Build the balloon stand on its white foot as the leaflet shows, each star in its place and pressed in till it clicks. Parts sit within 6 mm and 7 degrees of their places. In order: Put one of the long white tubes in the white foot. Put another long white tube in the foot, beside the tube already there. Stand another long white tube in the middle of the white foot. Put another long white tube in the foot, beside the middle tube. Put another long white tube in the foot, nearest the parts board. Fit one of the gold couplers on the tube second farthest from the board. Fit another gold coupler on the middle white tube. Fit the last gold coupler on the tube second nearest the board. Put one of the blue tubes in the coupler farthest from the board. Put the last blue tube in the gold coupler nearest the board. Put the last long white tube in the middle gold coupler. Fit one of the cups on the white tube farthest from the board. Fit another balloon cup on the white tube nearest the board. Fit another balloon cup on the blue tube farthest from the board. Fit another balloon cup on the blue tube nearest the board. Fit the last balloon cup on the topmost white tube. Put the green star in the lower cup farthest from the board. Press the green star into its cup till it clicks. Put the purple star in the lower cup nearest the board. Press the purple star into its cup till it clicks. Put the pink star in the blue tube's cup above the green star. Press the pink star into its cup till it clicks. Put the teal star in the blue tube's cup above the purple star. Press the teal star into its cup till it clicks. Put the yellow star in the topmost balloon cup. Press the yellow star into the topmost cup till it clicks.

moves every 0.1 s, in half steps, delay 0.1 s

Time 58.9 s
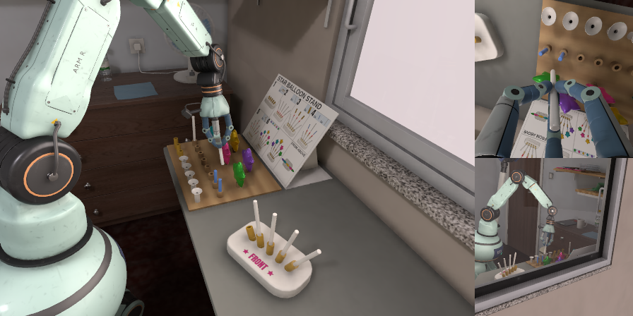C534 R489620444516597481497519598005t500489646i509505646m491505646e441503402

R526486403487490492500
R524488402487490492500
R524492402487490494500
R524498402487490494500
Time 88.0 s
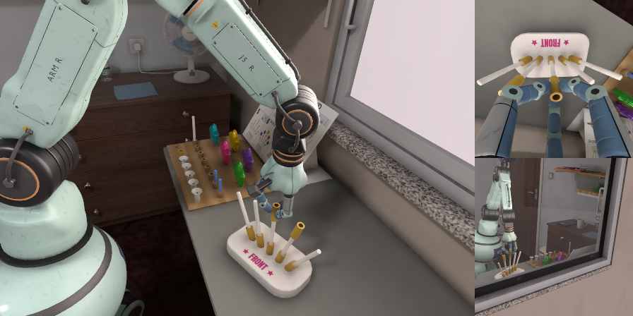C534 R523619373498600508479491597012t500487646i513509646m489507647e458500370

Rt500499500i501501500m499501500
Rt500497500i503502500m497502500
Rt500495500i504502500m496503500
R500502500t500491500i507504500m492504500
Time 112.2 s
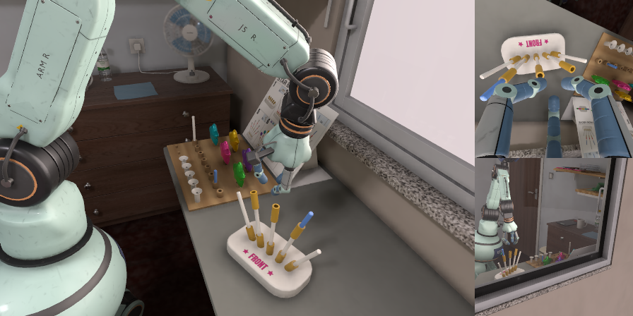C534 R517603381488598517489482598025t500479647i518511647m482511647e450496370

R441526587494512497500
R443528589492512497500
R447530589493512495500
R449532590493514495500
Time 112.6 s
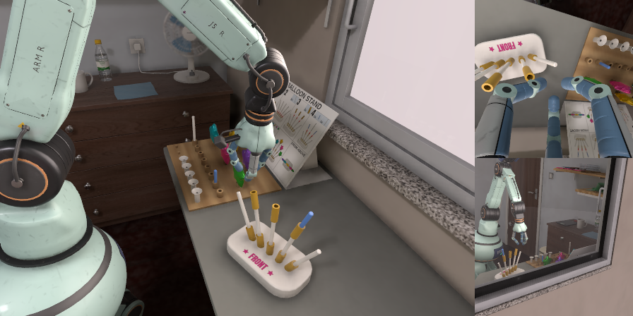C534 R504609400493599512498488599025t500479647i518511647m482511647e442494376

R451534592492514497500
R453536592492512497500
R457540593494512497500
R459542593495512495500
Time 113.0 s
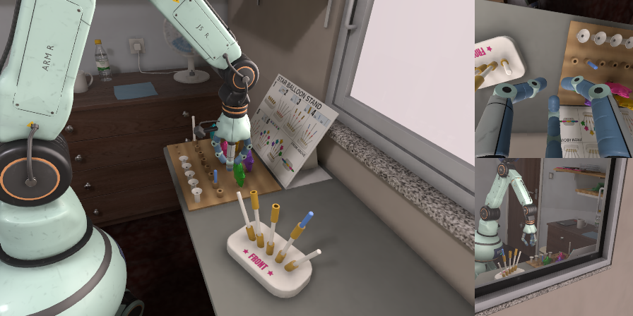C534 R495616417496600507506494600025t500479647i518511647m482510647e441495382

R461546591494510497500
R465550590494510497500
R474554581496508497500
R478554568498506498500
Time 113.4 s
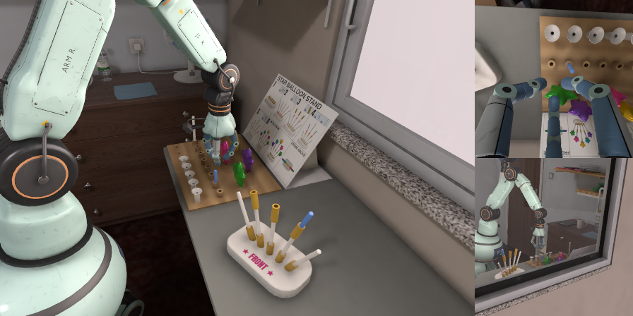C534 R487627437499600502514498599025t500479647i518511647m482510647e444500393

R488550545498504498500
R494542525
R499524510502502500500
hold
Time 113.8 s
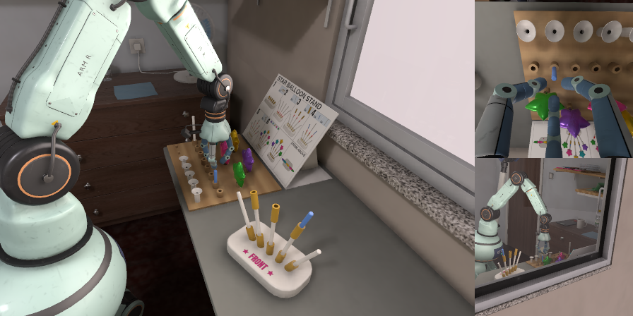C534 R484637446500600500516500599025t500479647i518511647m482510647e447507403

hold
hold
R500500500
R500508500
R500522500
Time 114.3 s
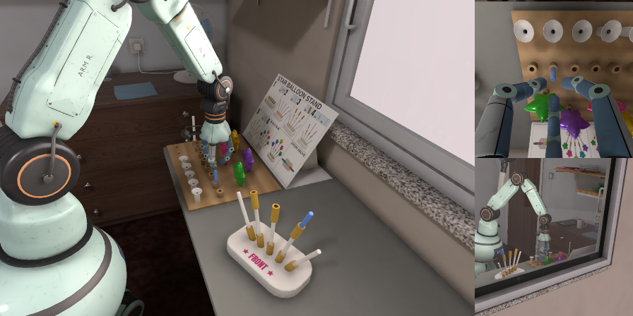C534 R484637446500600501517499599025t500479647i518511647m482510647e448507403

R500536500498500500500
R500546500
R500544500
R500536500
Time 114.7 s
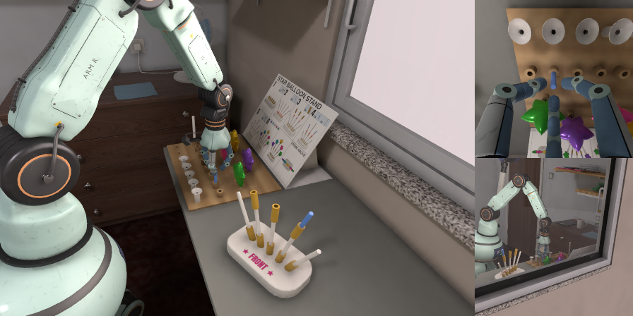C534 R484644446500600500517500599025t500479647i518511647m482510647e451511407

R500524500
R500510500
hold
hold
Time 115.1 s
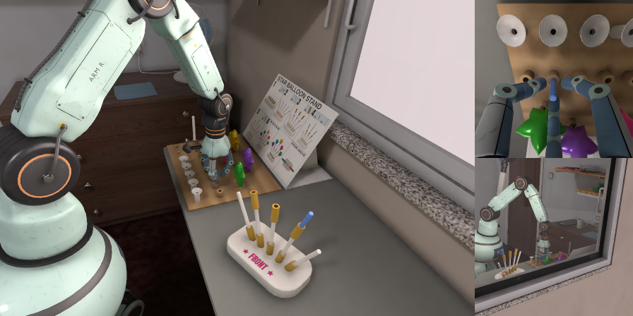C534 R484649446500600500517500599025t500479647i518511647m482510647e453514409

Rt500505500i495497500m504497500
hold
Rt500505500i495497499m504497500
Rt500505500i495496499m505498500
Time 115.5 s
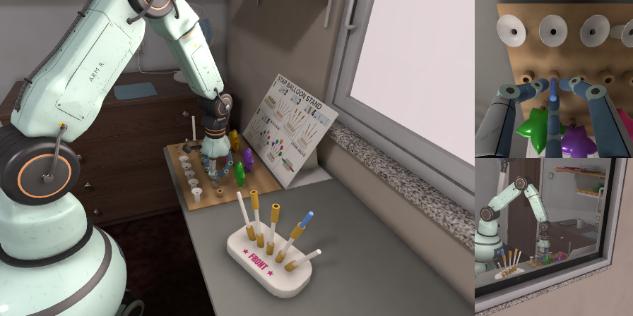C534 R484649446500600500517500599017t500484647i514509647m485508647e453514409

Rt500505500i495497500m505498500
Rt500505500m505498500
Rt500505500i495497500m505497500
Rt500502499i497498498m502498498
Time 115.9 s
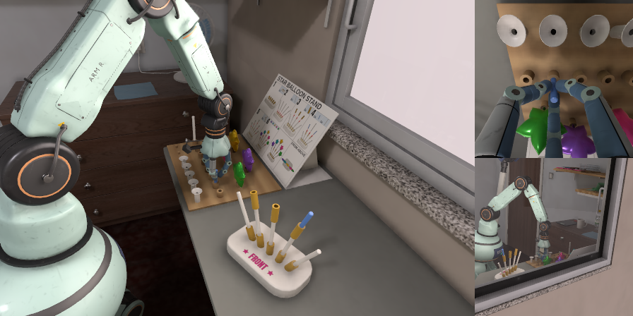C534 R484649446500600500517500599008t500489647i510506647m489507647e453514409

Rt500504497i493496495m506496495
Rt500508495i489494493m510494493
Rt500509495i489494493m511494493
Rm511494494
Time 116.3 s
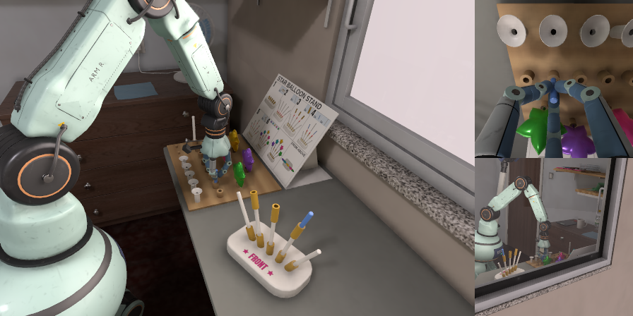C534 R484649446500600500517500599005t500490646i509505646m490506646e453514409

hold
hold
R500482500i490494494
R500464500
R500452498
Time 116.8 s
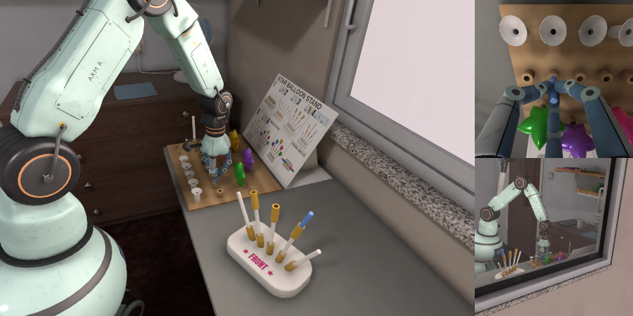C534 R484647446500600500517500599005t500490646i509505646m490506646e452513409

R501452492498498500500
R509458477496496497500
R518464458496494497500
R527462435492490497500
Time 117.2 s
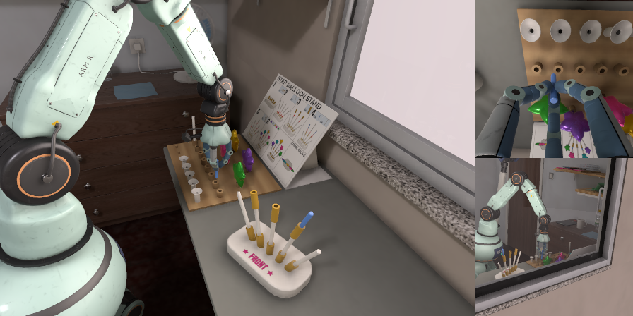C534 R486637442502600499515501599005t500490646i509505646m490506646e448507404

R533458422490488497500
R534452416488486496500
R536444416487482494500
R534438420485482492500
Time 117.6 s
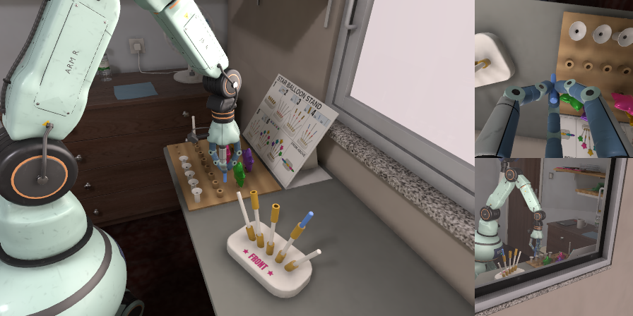C534 R493627425505600493505507600005t500490646i509505646m490506646e446501394

R533432422483482492500
R531428426483482494500
R530426430485482494500
R530428433487484494500
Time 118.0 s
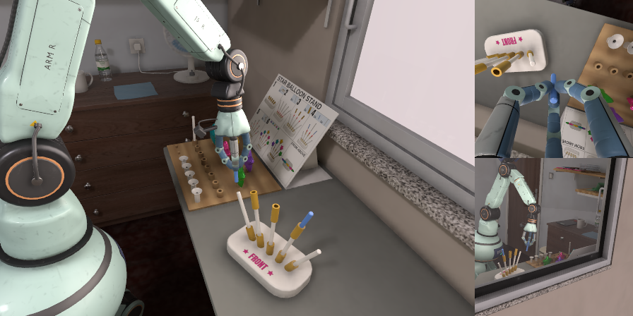C534 R500612408512598484492517598005t500490646i509505646m490506646e439494384

R527434437488486496500
R526452447490490497500
R522472459494494497500
R516498472496496499500
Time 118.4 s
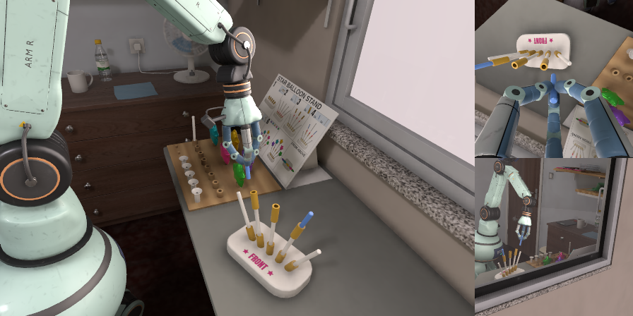C534 R506600395517596478483524596005t500490646i509505646m490506646e432491377

R511516481496498499500
R505516491
hold
R500500500
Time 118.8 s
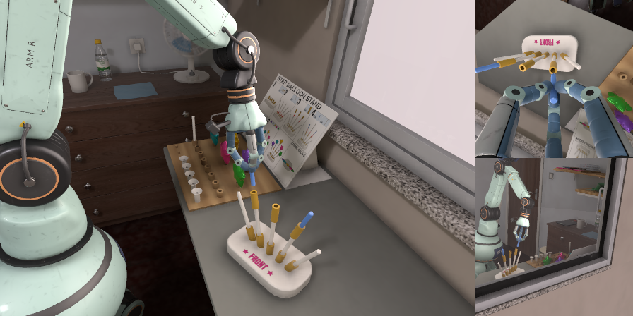C534 R508602392517596477482526595005t500490646i509505646m490506646e433491377

hold
hold
R501504496502498498500
R499506492507498497500
R497504492508498497500
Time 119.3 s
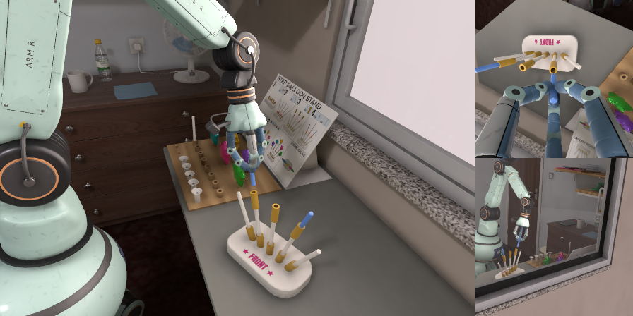C534 R508602391518596478481525595005t500490646i509505646m490506646e433491376

R499504492506498499500
R499508492506498499500
R501508494
R501508496
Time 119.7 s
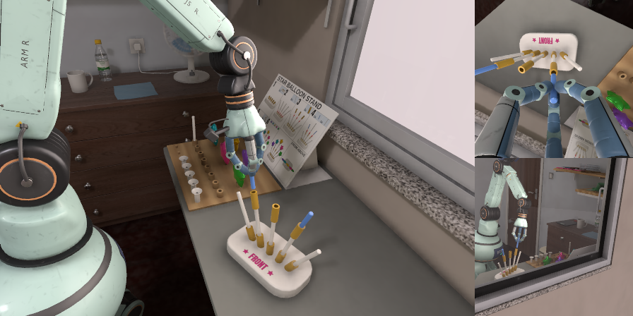C534 R508603390519597483480521596005t500490646i509505646m490506646e432490375

R500508498502500500500
R502508498
R502510498
R500510498
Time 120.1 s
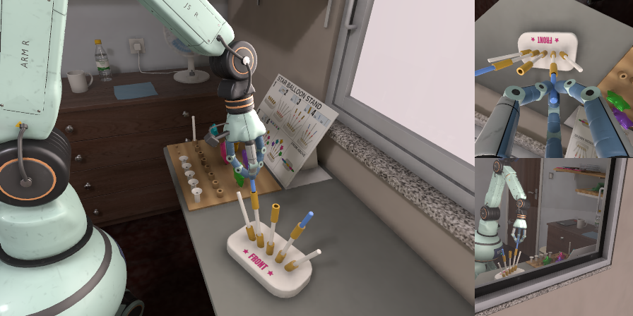C534 R508605389519597484480519596005t500490646i509505646m490506646e432490375

R500510498
hold
hold
hold
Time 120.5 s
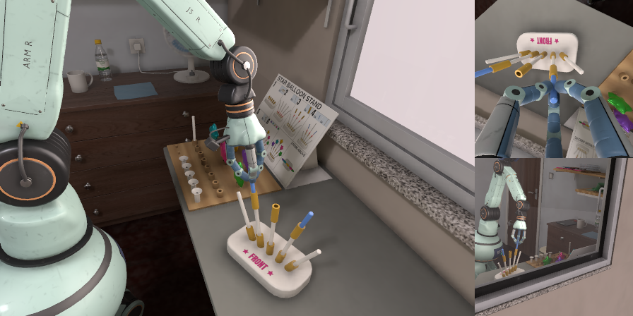C534 R508607389519597484480519596005t500490646i509505646m490506646e434491376

R502506498
R505514497
R505518497
R502516498t500506497i492496496m508496496
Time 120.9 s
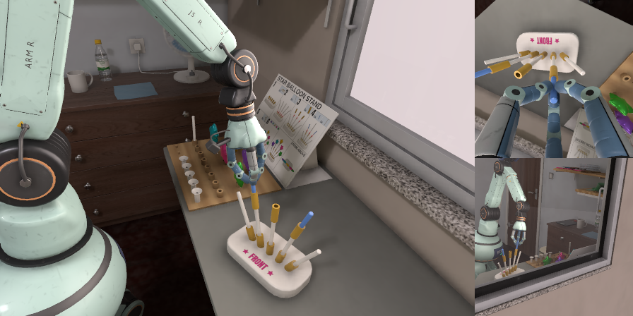C534 R509609388519597484480519596005t500490646i509505646m490506646e435491376

Rt500502499i497499499m503499499
Rt500499500i501500500m499500500
Rt500497500i503501500m497501500
R500502498t500495500i504502500m496502500
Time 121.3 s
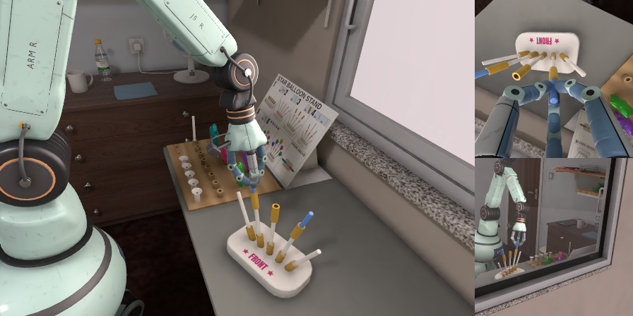C534 R509610388520597484480519596008t500488646i510506647m489506646e436492377

Rt500491500i508505500m492505500
Rt500493500m494503500
Ri504503500
hold
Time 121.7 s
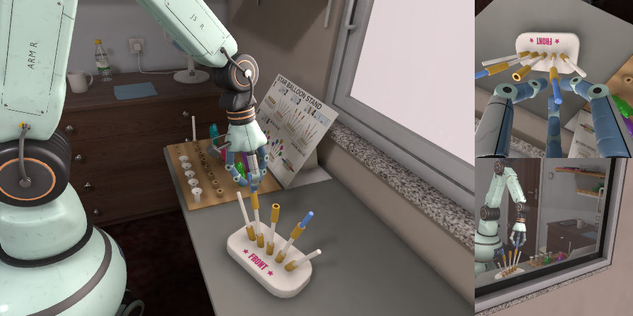C534 R509611388519597484480519596024t500480646i517510646m483510646e436492377

hold
R495480503
R493462507
R490454511
R488458514
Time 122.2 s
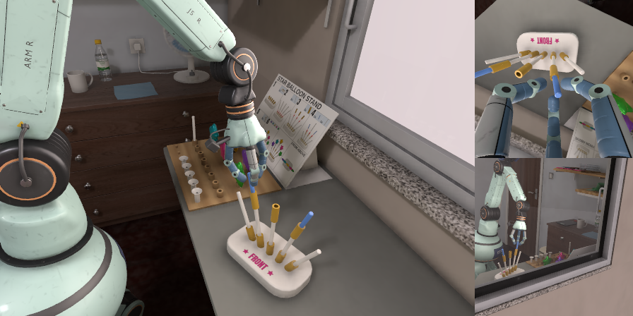C534 R508606389520597484480519596025t500479646i517510646m482510646e433491376

R484476528
R479496546502502502500
R472510567502504502500
R468520582502506502500
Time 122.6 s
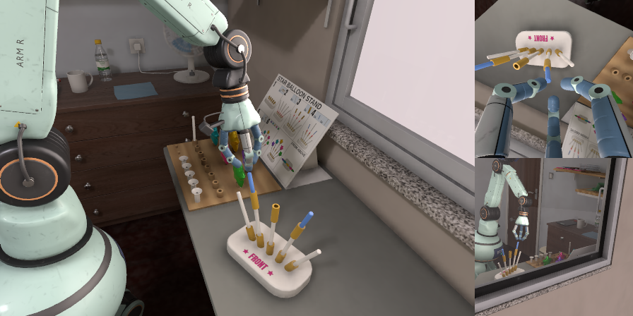C534 R504601397519597485481519596025t500479646i517510646m482510646e429490376

R465526592504508503500
R462530596505508505500
R462530596507508505500
R464528596507508505500
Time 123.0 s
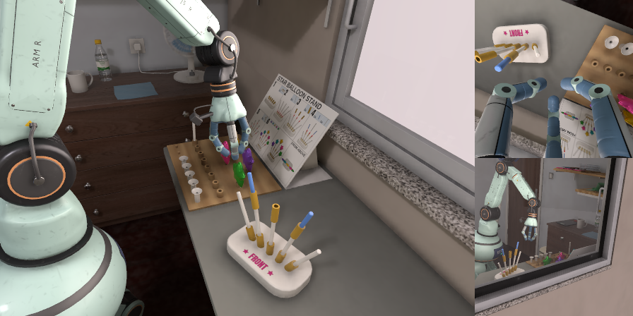C534 R497606414516598485486517598025t500479646i517510646m482510646e432492381

R464524598507510505500
R464524600507510505500
R464522598507510505500
R464520598507510505500
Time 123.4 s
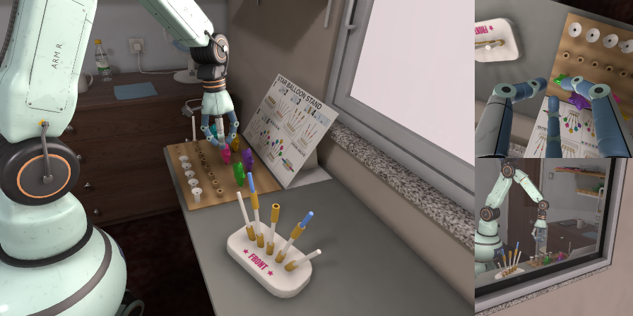C534 R489611436512599488492513599025t500479646i517510646m482510646e436496391

R462516600507512505500
R464514600508512503500
R464512600508510503500
R464510598507510505500
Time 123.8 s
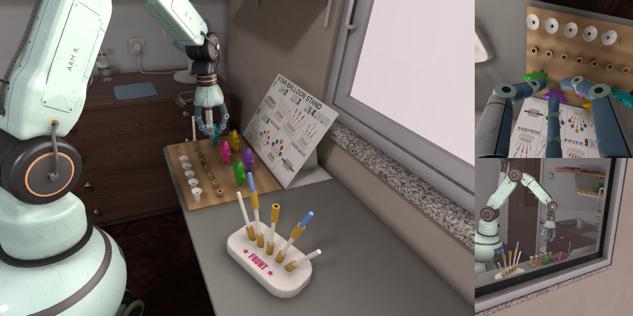C534 R480615458509599492501508600025t500479646i517510646m482510646e438502402

R464508600507510505500
R464506600507510505500
R464504598505508505500
R463502602506508503500
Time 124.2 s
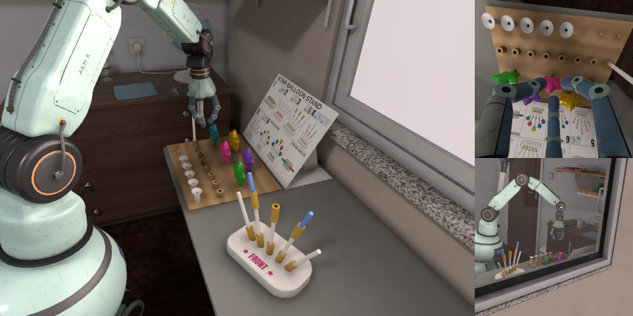C534 R472617479505600495508505600025t500479646i517510646m482510646e438510414

R463502602506508503500
R464504598506508503500
R468508586506506503500
R474512573506504503500
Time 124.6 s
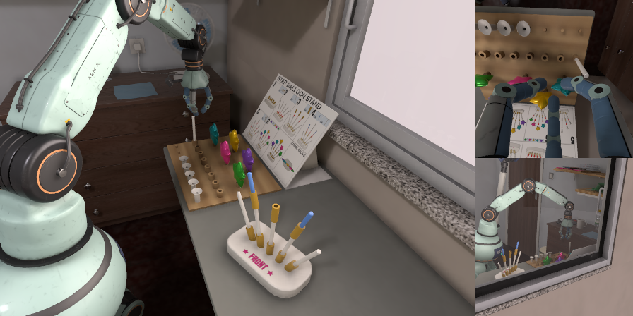C534 R464617501502600498514502599025t500479646i517510646m482510646e437521426

R483520550
R492524527502502500500
R496516512502502500500
hold
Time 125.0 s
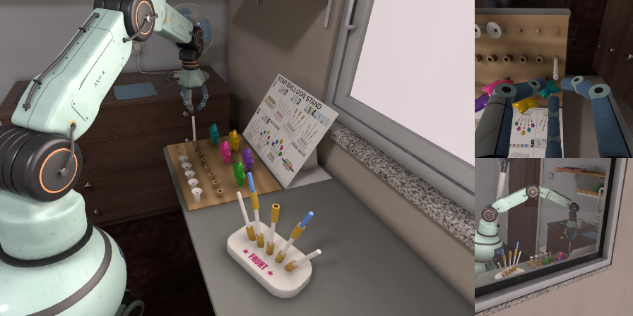C534 R459622513501600499517500599025t500479646i517510646m482510646e436531434

R500500500
R500500500
R500504500
R500516500
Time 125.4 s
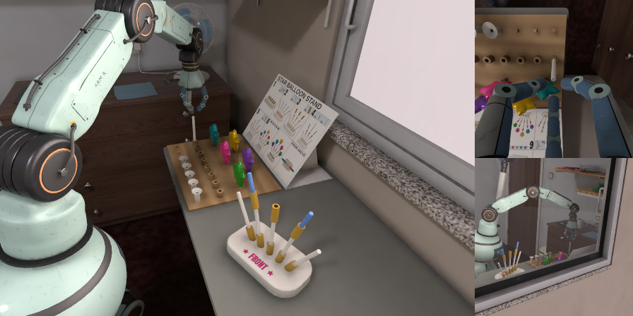C534 R459622513501600500517500599025t500479646i517510646m482510646e436531434

R500532500502500500500
R500550500
R498562500
R498566502500500502500
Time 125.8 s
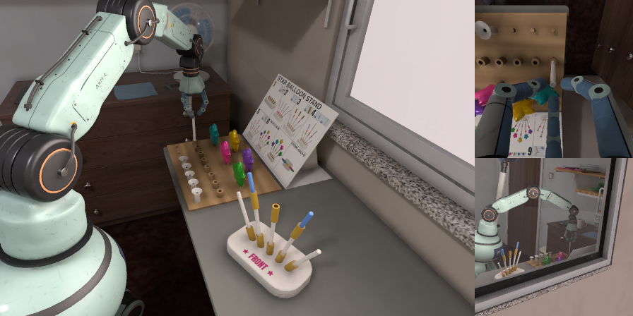C534 R459628513501600501517499599025t500479646i517510646m482510646e436533435

R500560502
R500548500
R500536500
R500518500
